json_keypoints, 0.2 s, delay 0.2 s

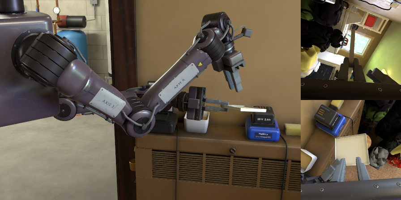R 642 -254 241, 37 -8 -92, -18 -98 1, 23. L 645 -211 162, 56 -83 0, 21 15 97, 9. Camera -173 -1022 556, 52 80 -31, 84 -55 -1
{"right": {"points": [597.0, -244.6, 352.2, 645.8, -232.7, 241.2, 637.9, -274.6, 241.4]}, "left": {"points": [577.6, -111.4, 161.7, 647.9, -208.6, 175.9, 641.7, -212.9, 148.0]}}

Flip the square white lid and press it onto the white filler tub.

{"right": {"points": [607.5, -242.1, 356.3, 659.4, -199.2, 244.0, 640.2, -301.8, 244.5]}, "left": {"points": [576.4, -111.4, 161.6, 651.3, -205.6, 166.5, 636.7, -215.6, 157.2]}}
